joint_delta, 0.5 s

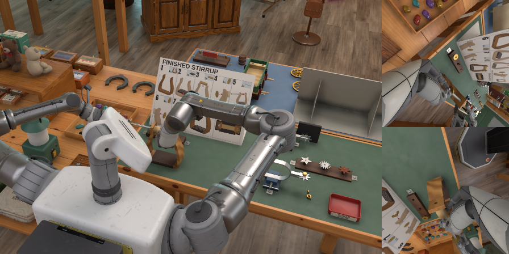R joints 92 39 -83 99 -99 50 54, 614 93 159, 72 59 -36, -43 -3 -90, 7, tips 16 36 133, 17 69 135, 7 48 68, -11 47 60. L joints 37 78 -37 112 119 -44 110, 613 248 153, 11 -99 2, -34 -2 94, 0, tips 17 -40 133, 18 -62 135, 7 -48 68, -11 -47 60. Torso joints 723. Base. Camera -523 -393 1183, 74 24 -63, 34 -94 3

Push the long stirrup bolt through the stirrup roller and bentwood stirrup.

R500499500499500500500493t499538481i509453471m500500500 L497503506496508494493500t499462480i510546468m500501500r500500500 B500500500
